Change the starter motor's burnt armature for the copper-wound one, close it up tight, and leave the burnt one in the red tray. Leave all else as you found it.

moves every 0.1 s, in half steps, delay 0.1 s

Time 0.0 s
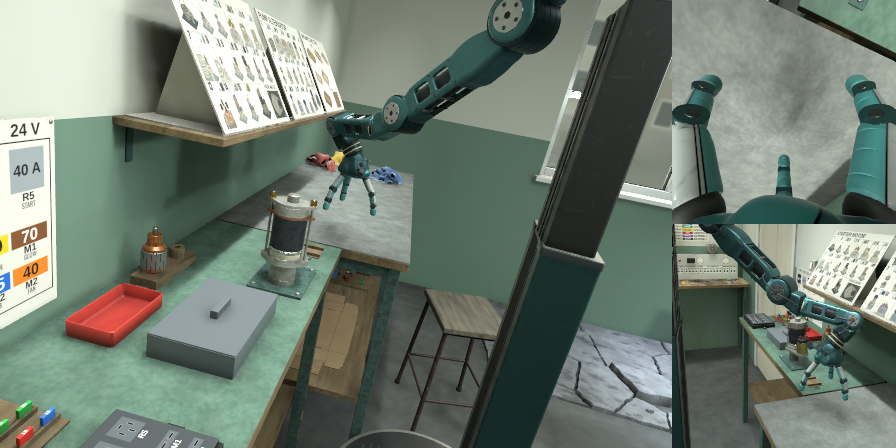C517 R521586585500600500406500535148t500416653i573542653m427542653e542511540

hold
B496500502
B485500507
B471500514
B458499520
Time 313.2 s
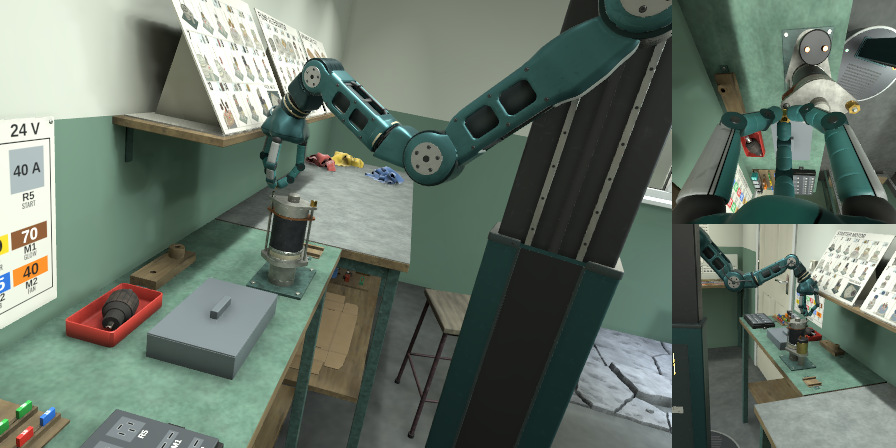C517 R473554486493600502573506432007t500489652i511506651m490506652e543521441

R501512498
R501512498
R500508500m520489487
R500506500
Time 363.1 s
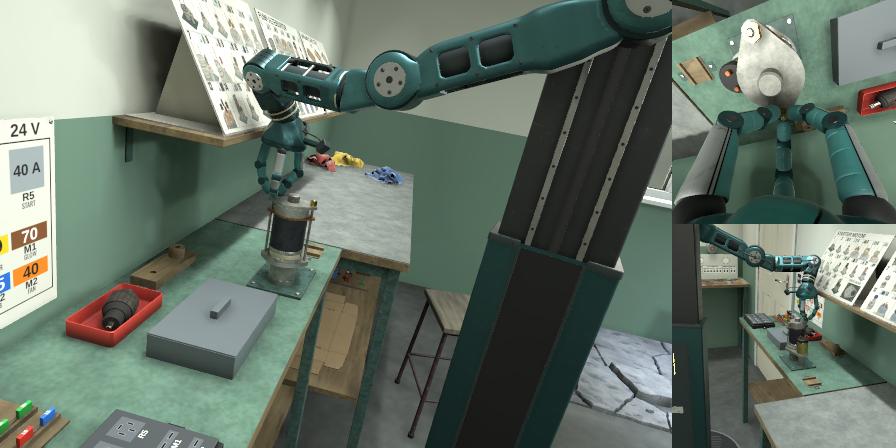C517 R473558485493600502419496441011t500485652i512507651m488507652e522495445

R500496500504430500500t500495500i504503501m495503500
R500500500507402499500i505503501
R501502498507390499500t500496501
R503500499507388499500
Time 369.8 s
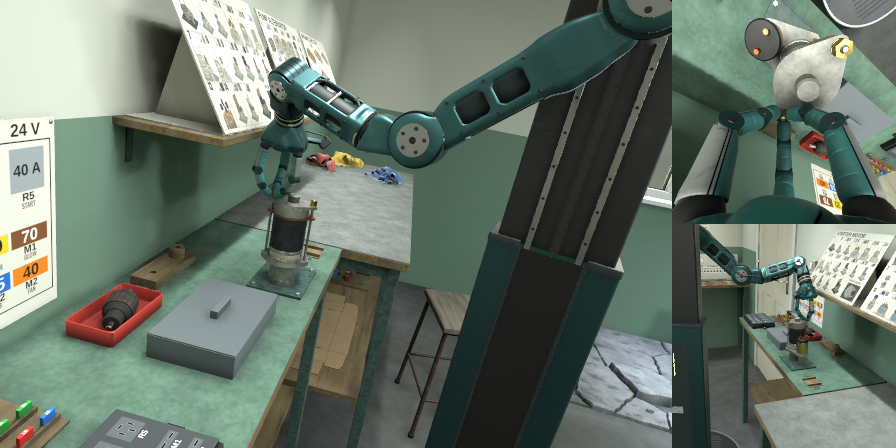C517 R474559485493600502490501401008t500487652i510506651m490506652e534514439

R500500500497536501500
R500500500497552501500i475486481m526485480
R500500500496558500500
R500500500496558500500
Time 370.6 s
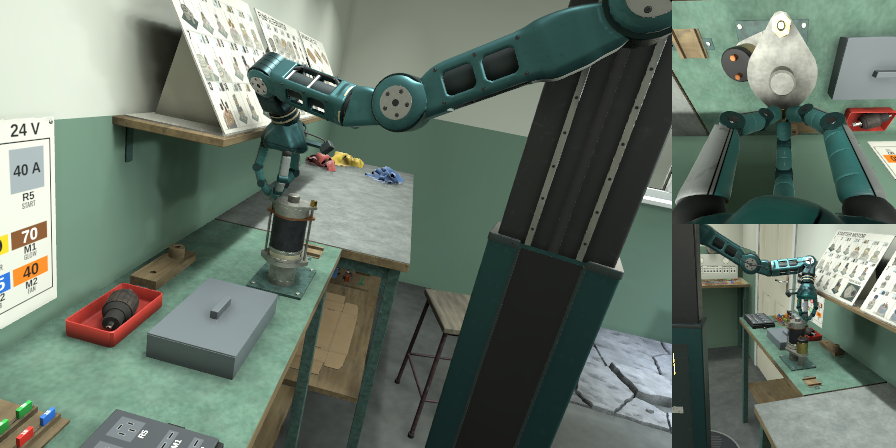C517 R473559485494600502433497426007t500488651i510506651m490506652e525502443

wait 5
Rt500515492i482489488m519489487
Rt500504498i494497497m506496497
R500498500t500499500i501500500m499500500
Rt500499500m499501500
Rt500499499i501501499m499501499
Rt500498499i501501499m498501499
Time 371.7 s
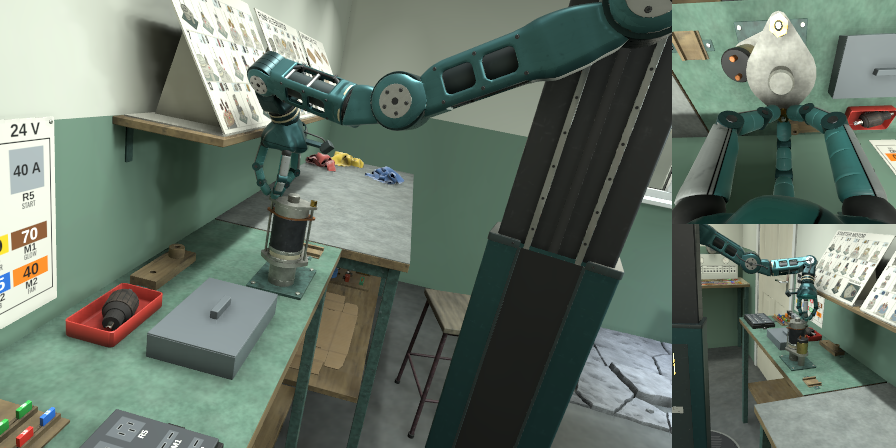C517 R473559485494600502433497426011t500486652i512507652m488507652e525501443

Rt500495500i504502500m495503500
Rt500495501i506503501
Ri504503501
hold
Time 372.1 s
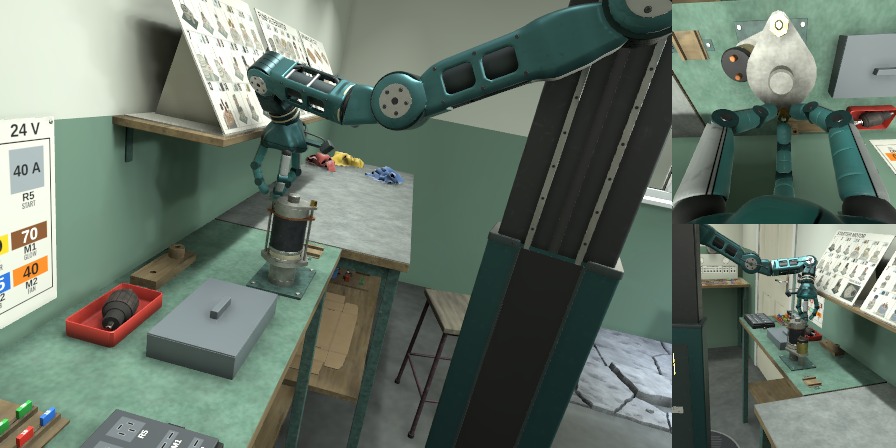C517 R473559485494600502433497426021t500481652i516509652m484509652e525501443

R500498500500496500500
R500496500502474501500
R500494500503450499500
R501492498504430500500
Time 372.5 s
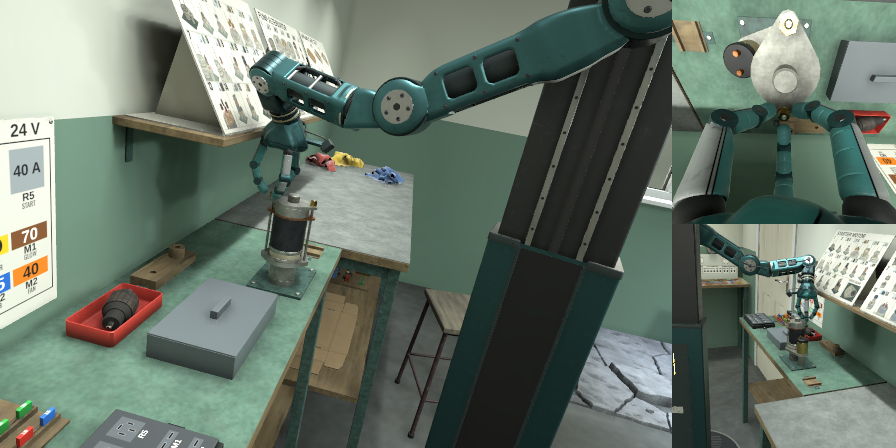C517 R473558485493600501443497418023t500480652i517510652m483510652e526503442

R501492498506418501500
R503496499507412499500
R502498501507410499500
R500500500506410501500
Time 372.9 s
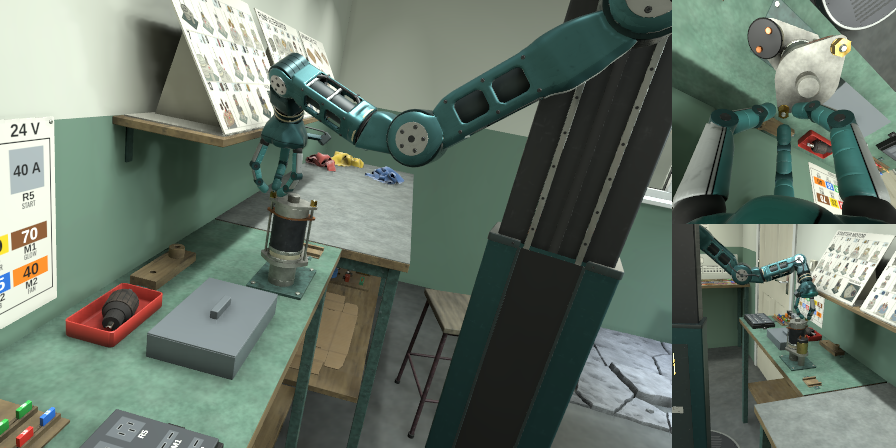C517 R473557485494600502500502400023t500480652i517510652m483510652e534514439

R502502501506410501500
R502508501507410499500
R501512503505420498500
R499508502502452501500
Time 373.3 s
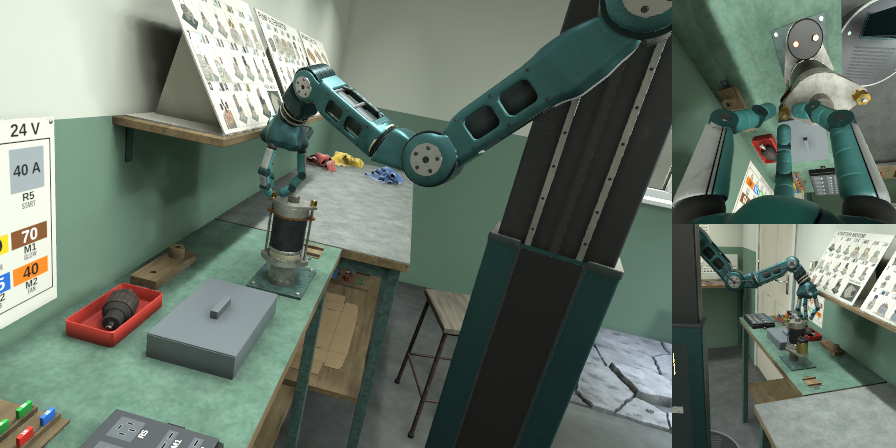C517 R473558485494600502567506426023t500480652i517510652m483510652e543521439

R502502501501484503500
hold
R500500500500500500500
hold
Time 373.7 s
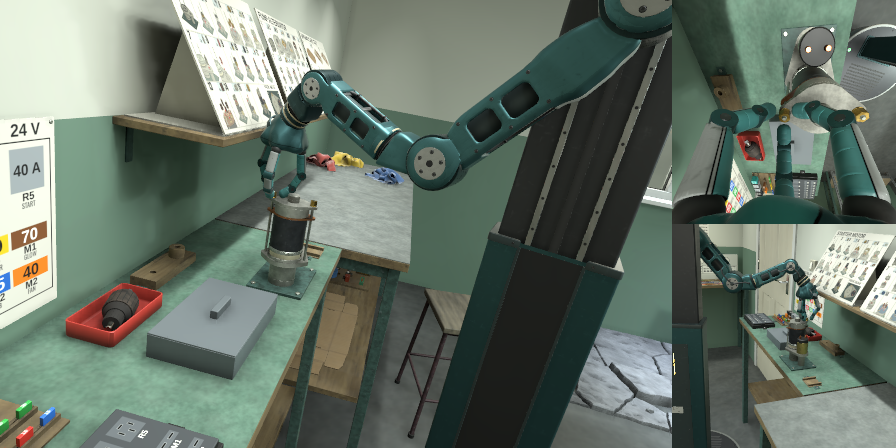C517 R473558485492600502572507431023t500480652i517510652m483510652e544522440

R500500500
hold
hold
R501502498
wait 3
Rt500503500i498499500m502499500
Rt500505500i497498500m504498500
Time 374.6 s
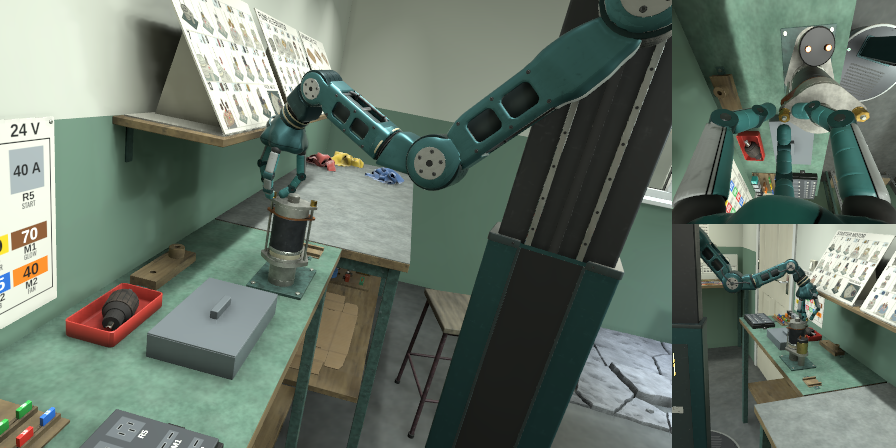C517 R473559485493600502572506431023t500480652i517510652m483510652e544522440

hold
Rt500505500i497498501m504498500
Rt500505500i497498501m504498500
Rt500499500i497498501m504498500
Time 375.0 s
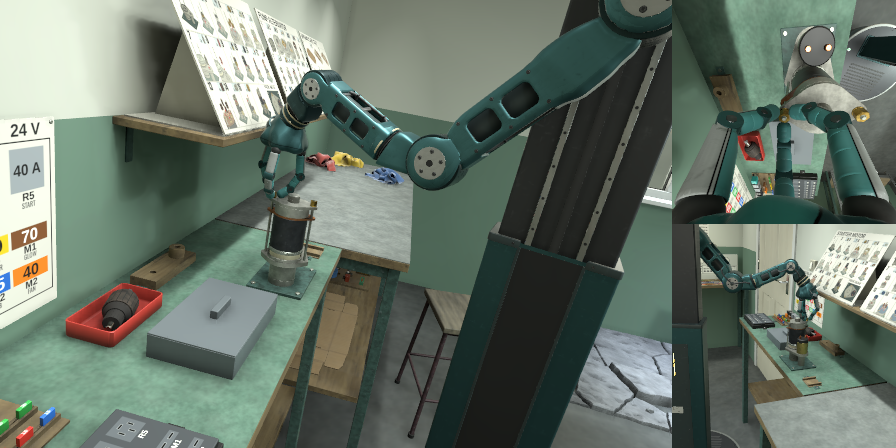C517 R473559485493600502572506431014t500485653i513508652m487508652e544522440

Rt500499500i501501500m504498500
Rt500507497i494496497m506497497
Rt500517492i483490489m517490489
R500502500t500522488i475485482m524486482
R502502501500506500500t500517491i479488487m519489487
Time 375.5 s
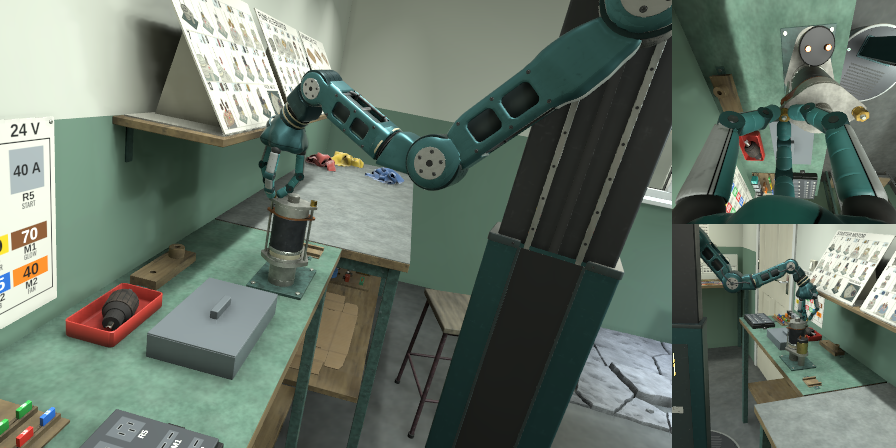C517 R473559485493600502572506431009t500487652i512507652m490506652e544522440

R500500500498526499500
R501500498496548500500t500517491i480489487m519489487
R501500498496568500500m520489486
R500500500496582500500t500519489i479488485m521488484
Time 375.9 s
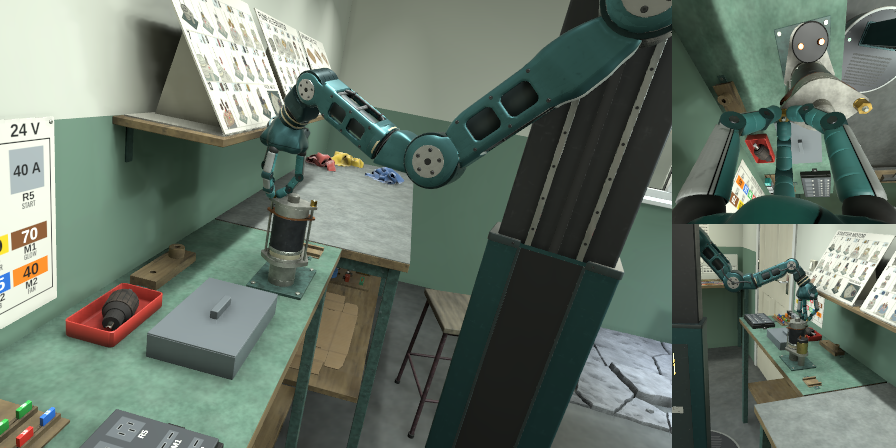C517 R473559485493600501553505415007t500488652i510506651m490506652e541520439

R501500498496588500500t500521488i477487483m525486482
R501502498495590502500t500522486i474486480m527485479
R501500498495590502500
R501498498495580502500
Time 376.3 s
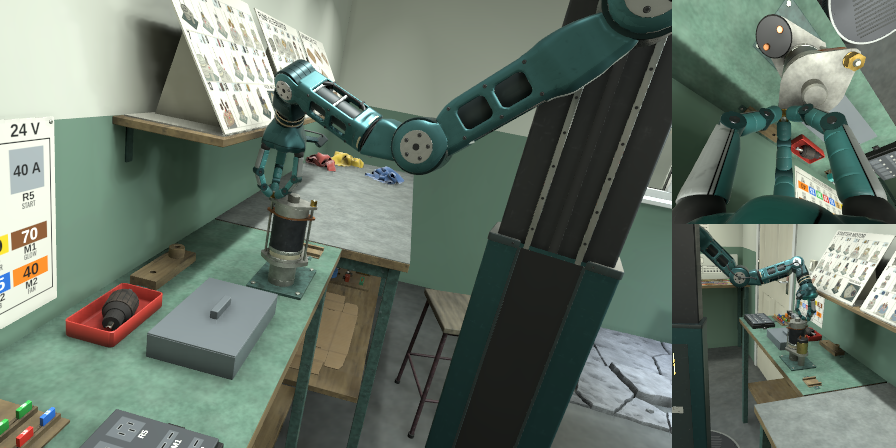C517 R473559485493600502491501400006t500488652i510506651m490506651e533513439

R501498498496550498500
R501498498498518499500
hold
hold
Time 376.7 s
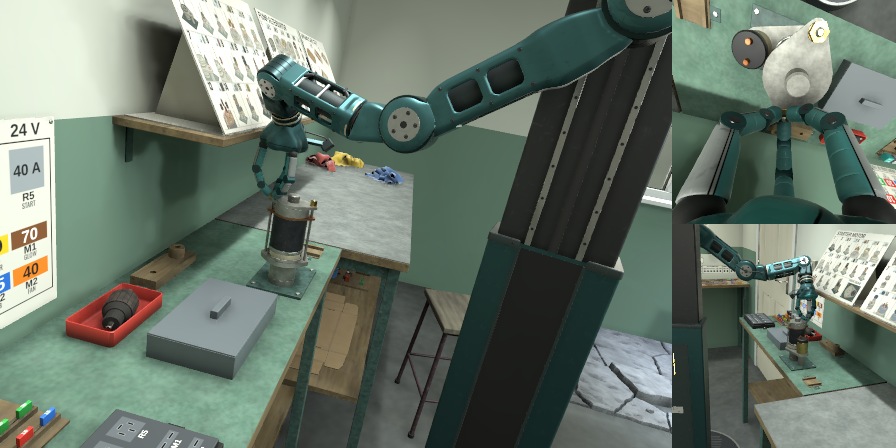C517 R473559485494600502462499408006t500489652i510506651m490506651e530509440

Rt500516492i481490488m520489487
Rt500505498i494497497m506497497
Rt500499500i501500500m499500500
Rt500499500
Rt500499499i501501499m499501499
Rt500498499i502501499m499501499
Rt500495499i505503500m495503499
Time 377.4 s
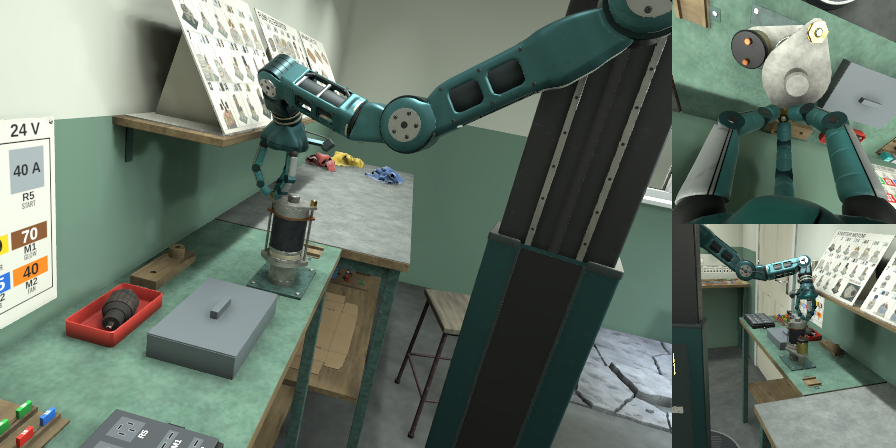C517 R473559485493600501462499408012t500485652i512507651m488507652e530509440

R500500500t500494500i505503501m495503500
Rt500496501m496502501
Ri502501501
R500500500500494500500
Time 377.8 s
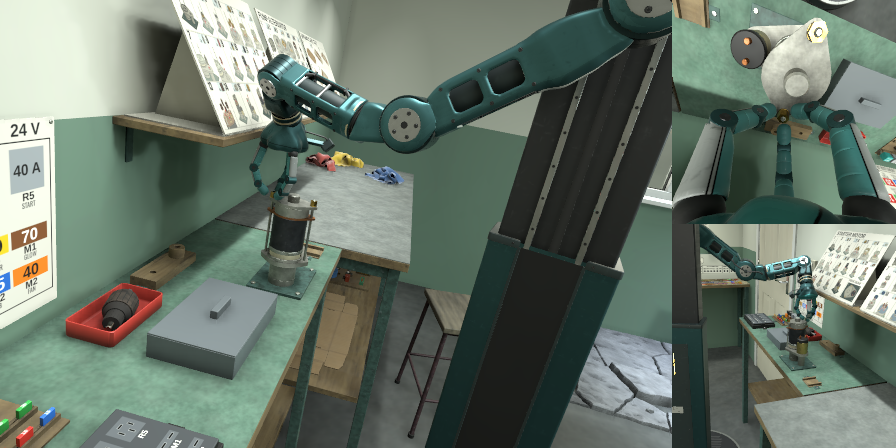C517 R473559485493600501462499408022t500480652i516509652m483510652e530509440

R500496500503474499500
R500494500504452500500i501501501
R501492498504432500500
R503492499504418500500
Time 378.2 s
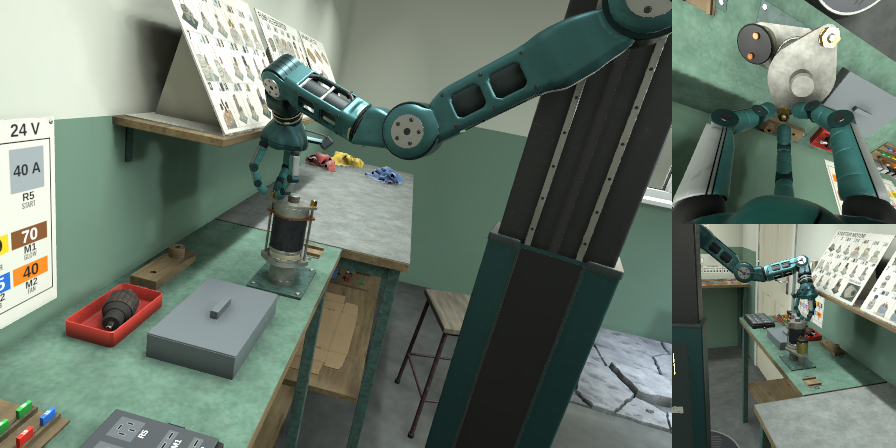C517 R473558485493600502480500402023t500480653i517510652m483510652e532512439

R502496501506412501500
R501500503507412499500
R502508501507412499500
R502512501504420500500
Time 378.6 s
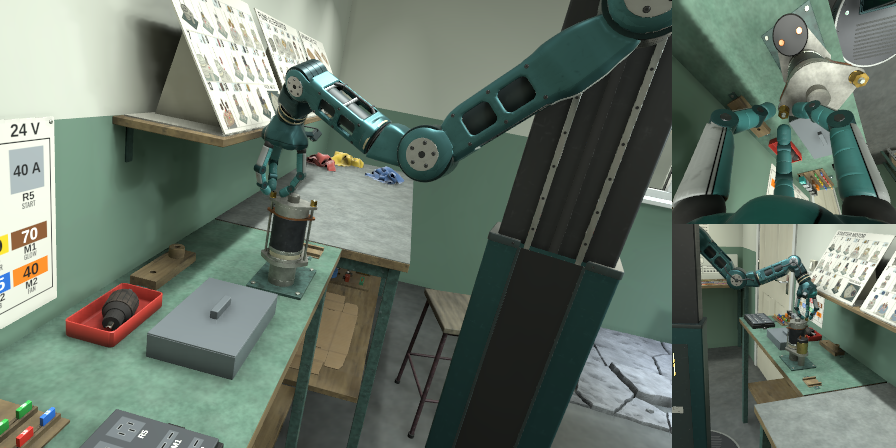C517 R473557485493600502541504409023t500480653i517510653m483510652e540519439

R500508500504452502500
R500504500502484501500
R500502500
hold
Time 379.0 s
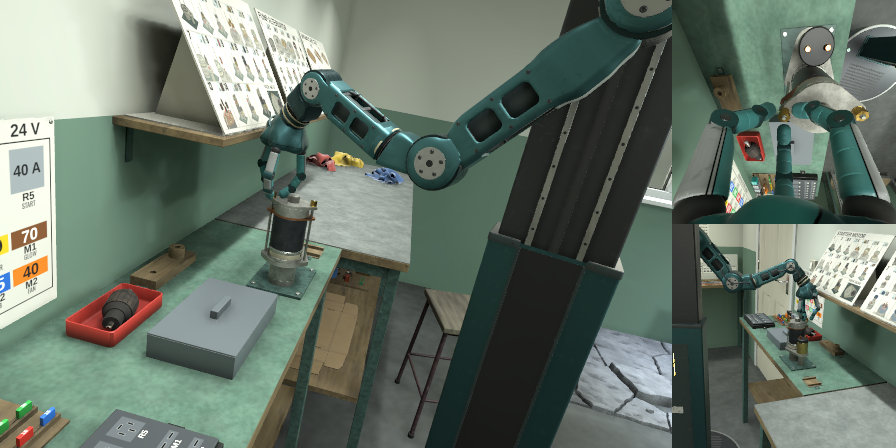C517 R473559485493600502572507431023t500480653i517510652m483510652e544522440

Rt500504500i497498500m503498500
Rt500505500i496498500m504498500
Rt500505500i496498500m504498500
Rt500505500i496498500m504498500
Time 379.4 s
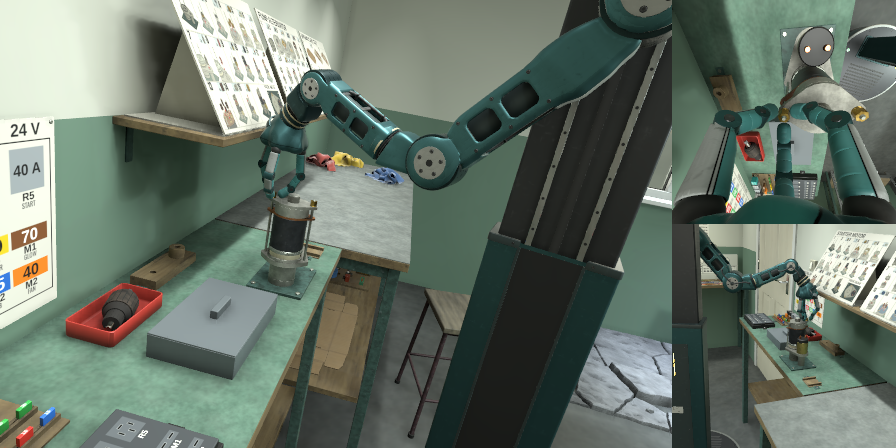C517 R473559485493600502572506430015t500484653i514508652m486508652e544522440

Rt500505500i496498500m504498500
Rt500501500i496498500m504498500
Ri501500500m505497500
Rt500507496i493496496m507496496
Rt500517491i482490488m517490488
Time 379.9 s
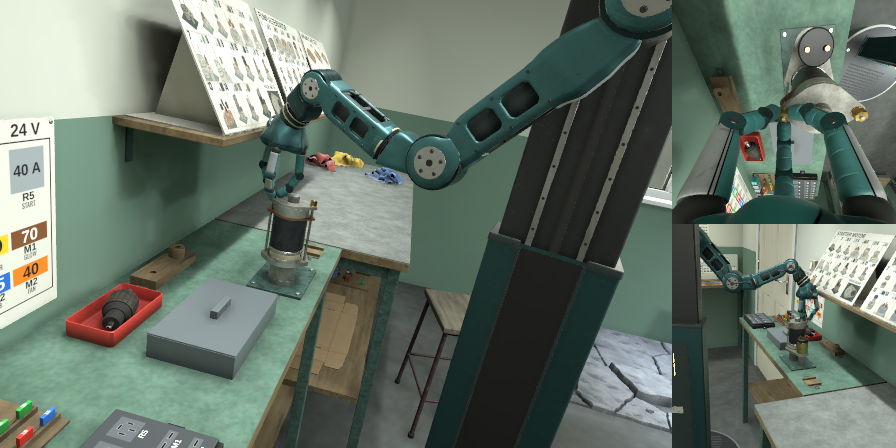C517 R473559485493600502572506430011t500486653i512507653m489506653e544522440

Rt500523488i475485482m524486482
R500500500499504502500t500518491i480488487m519489487
R500500500497524501500t500518490i479487486m520488486
R501500498496550500500t500520488i477486483m522487483
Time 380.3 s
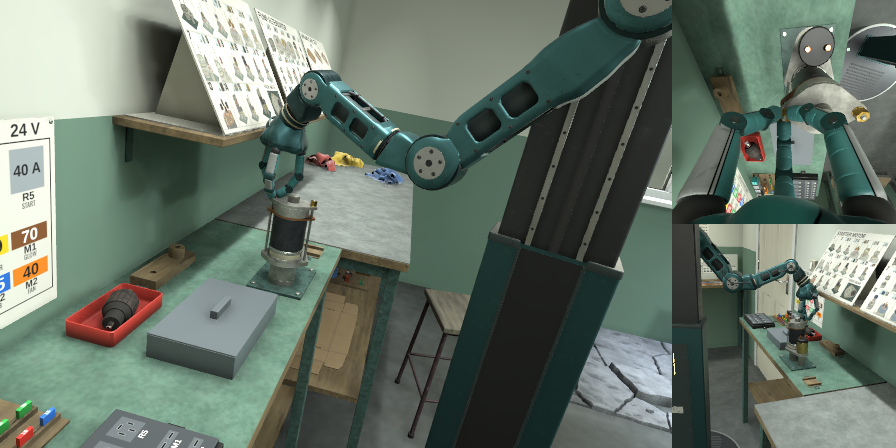C517 R473559485493600502571506430007t500488652i511506652m490506652e544522440

R501500498494580499500t500517491i480488487m519489487
R501500498494600499500t500518490i480488486m520488486
R501500498493610501500t500520489i478487484m523487483
R501500498495602502500t500522487i475485481m526485480
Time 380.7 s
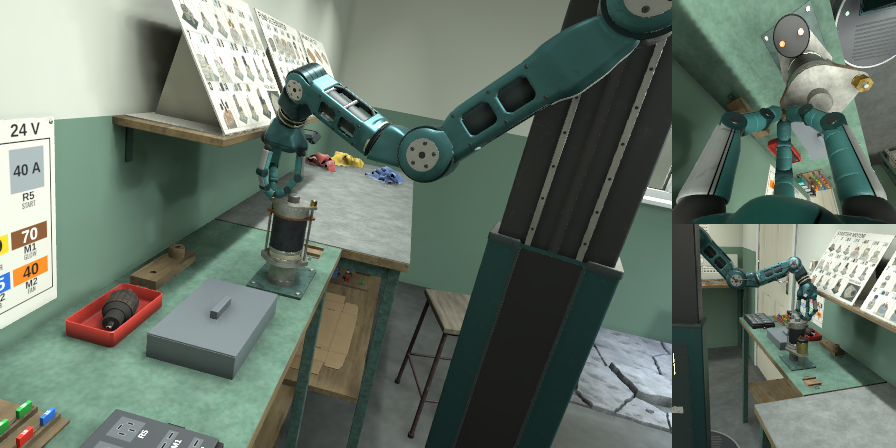C517 R473559485493600501515502401007t500488652i510506651m490506652e536516439

R501498498497562501500t500523486i474484480m527484479
hold
R501498498500504500500i474484480
hold
